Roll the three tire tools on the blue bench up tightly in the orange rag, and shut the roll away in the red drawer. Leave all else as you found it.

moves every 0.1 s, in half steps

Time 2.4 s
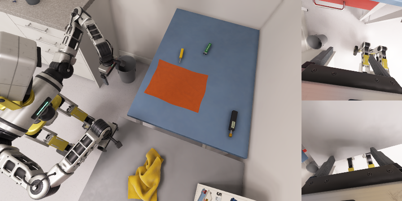C564 R455715294500600500459500409110e406674242 L450699384500600500458500409110e410649444

hold
R500494500 L500494500
R500482500e500482500 L500480500e500482500
R500468500e500466500 L500468500e500466500
R500464500e500462500 L500466500e502462501
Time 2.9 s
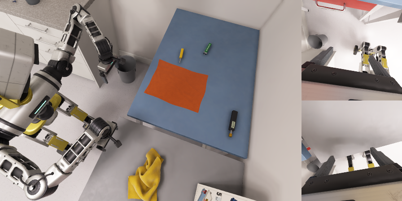C564 R455711294500600500459500409110e406670242 L450695384500600500458500409110e410645444

R500474500e500472500 L500474500e502470501
R500488500
L500498500
hold
hold
hold
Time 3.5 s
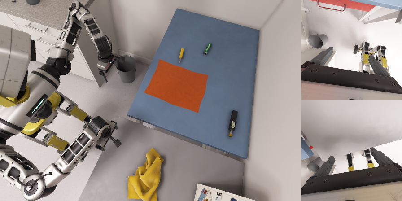C564 R455708294500600500459500409110e406667242 L450692384500600500458500409110e410642444

R497480495500500500481e497478497 L500474500500500500473
R493462489500504500474e490458491 L500450500500500500460
R484458478500520500500e484464480 L498442499500500500460
R477464467500538500496e477470469 L500448500
R470470456500548500500e469474460 L500470500
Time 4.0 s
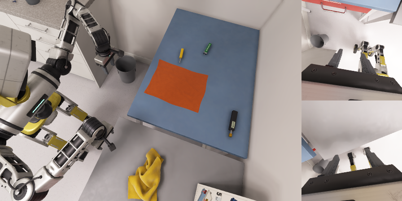C564 R452699289500600500445500416080e403659238 L450680384500600500458500409055e408636442

R465476453500552500496e464478456 L500490500
R464478448500552500500e456472454
R464476448500552500495e453466457
R463476448499552502500
R463476448501552503496
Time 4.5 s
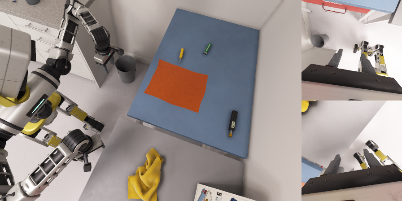C564 R442693275500600500412500453071e391652226 L450679384500600500458500409055e408635442

R464476448502552501500
R464476448500554500496
R464478448499554502500
R463478448499552502496
R463476448500552500500
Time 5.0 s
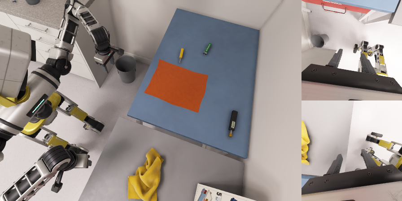C564 R432686260500600500400500502059e377650216 L450679384500600500458500409055e408635442

R464476450500552500496e447486476
R468478451499548502500e446474484
R470482458499542502500e451478488
R483490475500526500500e471490492
R494496492
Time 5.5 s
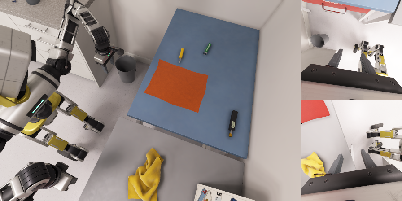C564 R424681249500600500409500542055e365646212 L450679384500600500458500409055e408636441

hold
hold
hold
hold
L501502503497502501500
L503504503494502500500
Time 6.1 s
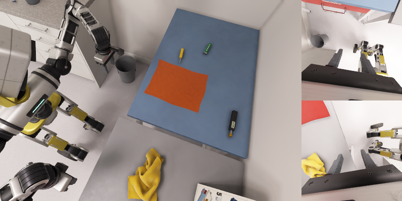C564 R423681249500600500409500542055e365645212 L450679384500600499458499409055e408636442

L507504504491504501500
L506506506489506503500e502528513
L509510505487508502500e501538517
L511512504483510501500e505546516
L513516500480514502500e512556515
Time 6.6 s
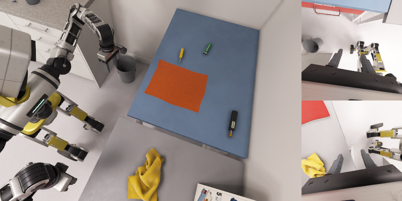C564 R424681249500600500409500542055e365645212 L452681385498599487452488413055e409646446

L515518494480518502500e520560511
L515520486480522502500e526558504
L518520478480526502500e534560499
L518522470481532500500e542562493
L517520461482536498500e549560485
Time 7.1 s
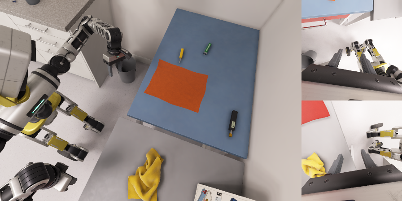C564 R424681249500600500409500542055e365645212 L457687379490594468432470433055e417663447

L516516453484538497500e555556474
Re500498500 L516514444487542496500e562544466
L516510438490546492500e567528457
L513502429493550489500e573518446
L509498427496548488500e568506442
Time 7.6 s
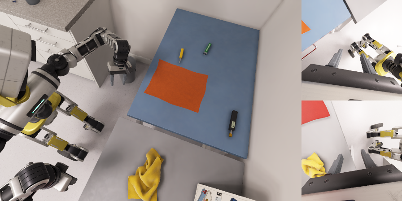C564 R424681249500600500409500542055e365645212 L461690363481592465409470471055e434673436

R500500500 L506494432500548487500e561492442
L505492434503546484500e556482440
Re500500500 L504488438506544481500e549472440
L502486444510542482500e540462442
L501484452512538483500e534456442
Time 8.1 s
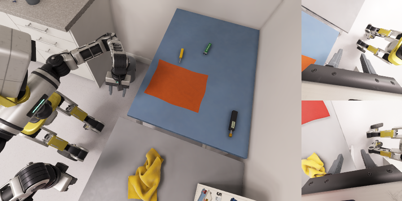C564 R424681249500600500409500542055e365645212 L462687346483596479402485511055e449668420

L501484458513536481500e525454449
L501484465513532481500e520456452
L502484469514526484500e514456456
L502486475513520485500e510464463
L502486482511518487500e506468470
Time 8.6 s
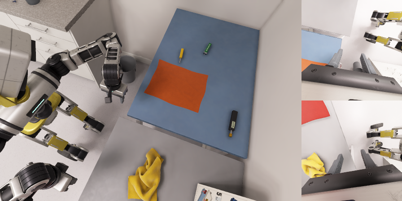C564 R424681249500600500409500542055e365645212 L463683337495600495407497536055e455656407

L502490488509514490500e502470475
L501492492507508492500e499476483
L502496494504504495500
L501498498501502498500
hold
hold
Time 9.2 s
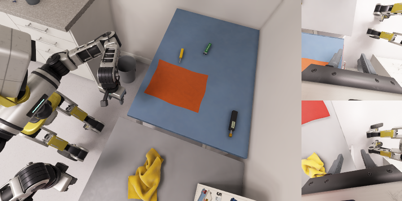C564 R424681249500600500409500542055e365645212 L463681335500600500409500541055e455651403

B500500501
B500500506
B500500513
B500500521
B500500529
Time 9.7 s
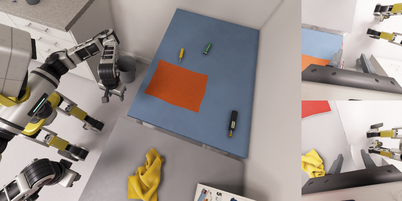C564 R428681253500600500407500537055e369645212 L463681341500600500407500537055e452651407

B500500536
R502500501 L499500502 B500500543
B500500549
B500500555
B500500561
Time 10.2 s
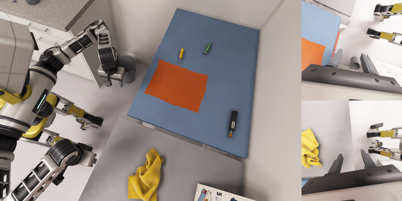C564 R440681266500600500402500522055e390645217 L460681359500600500402500521055e438651423

B500500566
R501500503 B500500570
B500500574
L500500503 B500500577
B500500579
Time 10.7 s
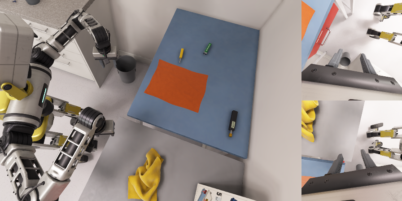C564 R455681293500600500400500494055e421645232 L449681387500600500400500494055e410651443

B500500580
B500500581
B500500582
B500500581
B500500579
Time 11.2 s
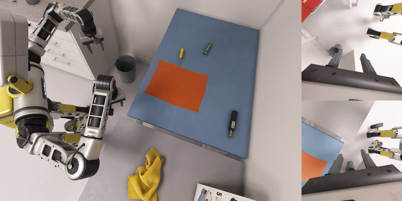C564 R463681330500600500408500461055e449645258 L425681417500600500408500461055e373651456

B500500577
B500500575
B500500571
B500500566
B500500561
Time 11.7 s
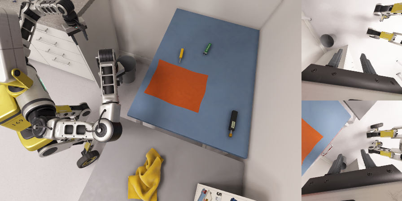C564 R460681357500600500421500439055e466645288 L402681433500600500421500439055e339651457

L502500498 B500500556
R500500498 B500500551
B500500544
B500500537
B500500530
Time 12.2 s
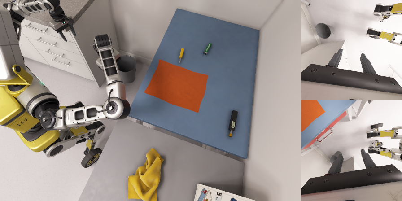C564 R454681378500600500434500425055e472645309 L382681440500600500434500425055e316651452

B500500522
R502500498 B500500515
L502500500
hold
hold
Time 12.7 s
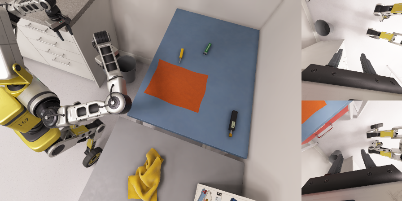C564 R452681381500600500437500422055e473645315 L378681441500600500437500422055e311651450

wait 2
E496501
E476504
E445509
E414514
E396517
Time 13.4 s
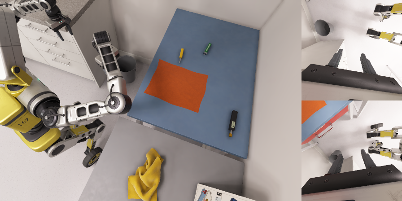C564 R452681381500600500437500422055e473645315 L378681441500600500437500422055e311651450

E400516
E424512
hold
hold
hold
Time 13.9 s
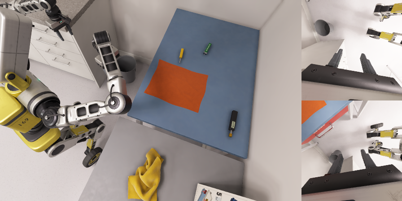C564 R452681381500600500437500422055e473645315 L378681441500600500437500422055e311651450

hold
hold
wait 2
B502500500
B508500500
B516500500
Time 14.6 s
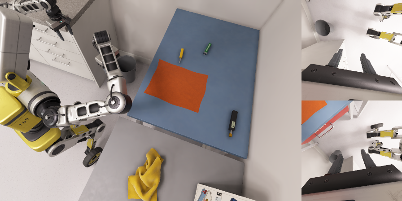C564 R453681382500600500437500422055e474645316 L379681442500600500437500422055e312651451

B526500500
B535500500
B543500500
B549500500
B555500500
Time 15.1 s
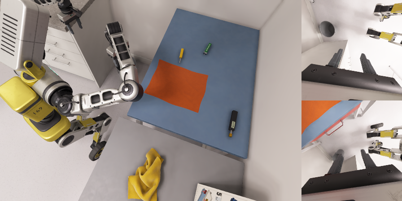C564 R464681396500600500437500422055e487645332 L390681456500600500437500422055e325651467

B560500500
B564500500
B566500500
B568500500
B568500499
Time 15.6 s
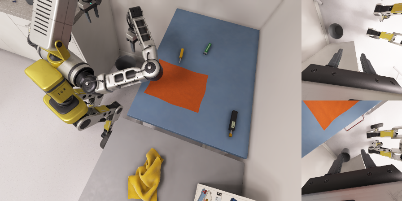C564 R488681426500600500437500422055e509645359 L414681486500600500437500422055e347651495

B566500499
B564500500
B560500500
B555500500
B549500500
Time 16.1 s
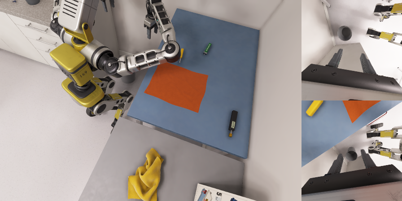C564 R510681452500600500437500423055e531645386 L436681513500600500437500422055e369651521

B542500500
B535500500
B526500500
B517500500
B508500500
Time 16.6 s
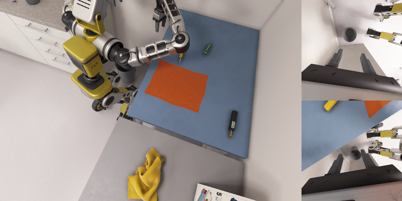C564 R521681466500600500437500423055e542645400 L448681526500600500437500422055e380651535

B502500498
B501500491
B503500483
B505500475
R502500499 B507500467
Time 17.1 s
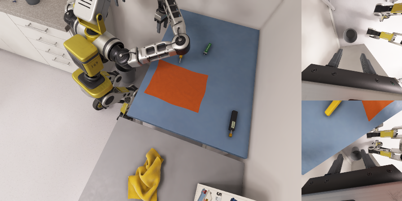C564 R524681462500600500433500426055e542645395 L453681526500600500433500425055e387651538

L502500499 B508500459
B509499453
B510499447
B511499441
B512500435
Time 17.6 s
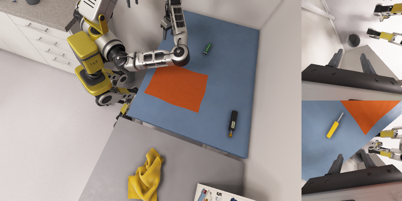C564 R533681448500600500422500438055e539645376 L474681522500600500422500437055e414651546

B513500430
R500500497 L501500499 B513499427
B514498424
B514499421
B515499419
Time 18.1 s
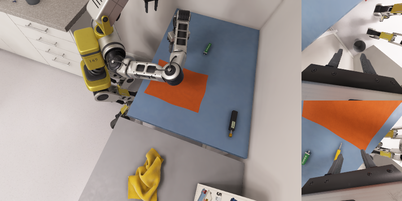C564 R543681417500600500406500465055e528645349 L509681506500600500407500464055e456651548

B515499419
B515499419
B514499420
B514499421
B514499424
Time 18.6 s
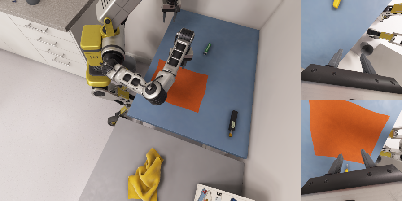C564 R542681386500600500400500495055e507645325 L538681481500600500400500495055e500651537

B513499427
B513499431
R500500500 B512499435
B511499441
B509500447
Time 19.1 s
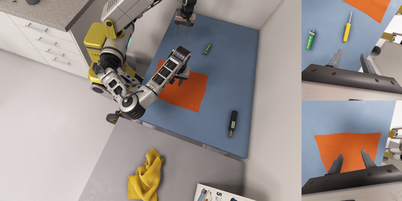C564 R535681360500600500402500521055e485645311 L555681453500600500402500521055e533651517

R500500502 L500500502 B508500453
B507500460
B506500468
B505500475
B503500483
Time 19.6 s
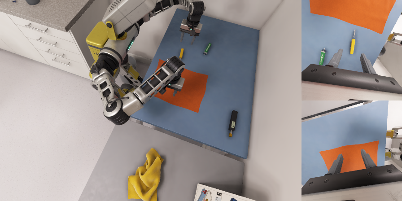C564 R528681347500600500406500535055e472645306 L561681436500600500406500535055e548651503

R502500502 L498500502 B502500491
hold
hold
hold
hold
hold
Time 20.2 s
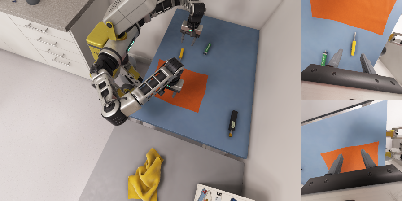C564 R527681346500600500407500536055e471645306 L562681435500600500407500536055e550651502

R504504481500500500503 L500524508500496500503e493498516
R510510459500500500494 L498552519500492500493e488506531
R516514440 L497574527500490500500e487524539
R520516427500500500496 L496588531500490500500
R520518418 L498580529500490500500
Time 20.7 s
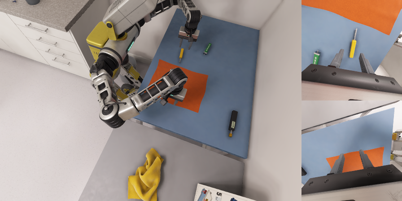C564 R531684334500600501407500536046e468649304 L561697440500600500404500529048e547656510

R519518421 L498560523500492500500
R515516434498500500500 L498532513
R513512453 L499510504500498500503
R507506474
R502502491500500498503 L500500500500500500495
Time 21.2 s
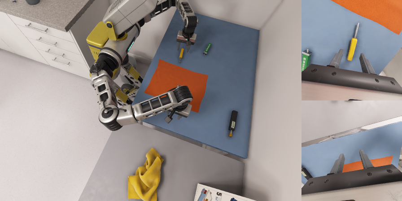C564 R535688319499600500407499536046e467652302 L561705443500600500403500525051e546660513

hold
R500498500500500500495
hold
hold
hold
L500502500
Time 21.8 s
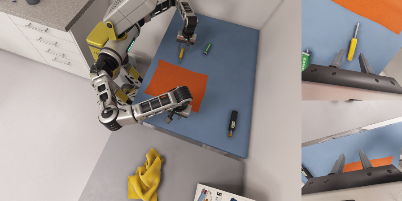C564 R535687318500600500407500536044e467652302 L561705443500600500403500525046e546660513

L500506500
L500510500
L500512500
L500512500
L500512500
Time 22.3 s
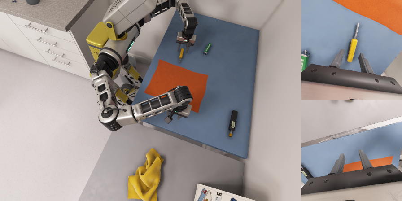C564 R535687318500600500407500536044e467652302 L561707443500600500403500525046e546661513

L500510500
L500510500
L500512500
L500512500500498500500
L500512500
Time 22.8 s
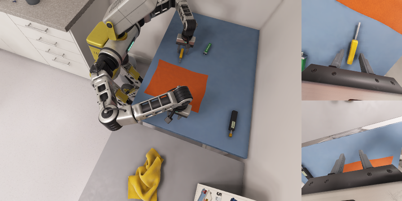C564 R535687318500600500407500536044e467652302 L561711443500600500403500525046e546662514

L500512502
L500510502
L500510500
L500512498
L500512500
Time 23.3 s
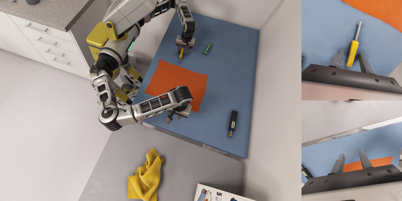C564 R535687318500600500407500536044e467652302 L561714443500600500403500525046e546663514

L500510500
L500510500
L500500500
hold
hold
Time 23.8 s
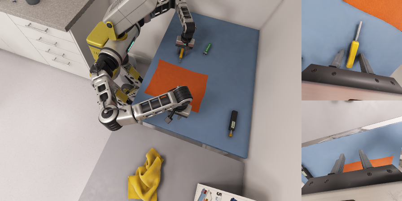C564 R535687318500600500407500536044e467652302 L561715444500600500403500525046e546664514

hold
hold
hold
L500498500500500500460
L500496500500500502460
L500496500500500502472
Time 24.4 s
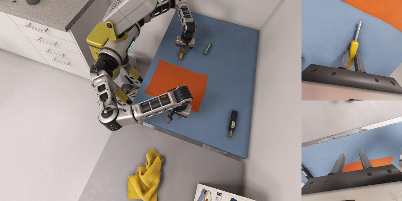C564 R535687318500600500407500536044e467652302 L561714444500600500403500525017e546664514

L500498500500500500500
hold
hold
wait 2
L499478496
L499454486
